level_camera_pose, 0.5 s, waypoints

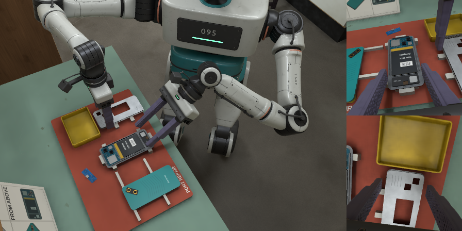R -209 830 569, -1 100 -1, -49 1 87, 85. L -73 811 487, -70 60 -39, -48 0 88, 65. Camera 870, 1 83 56, 100 -1 0
R448707392499600499451501587085 L482703372430560461452500588065

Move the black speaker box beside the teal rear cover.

R451700389500599487453511587045
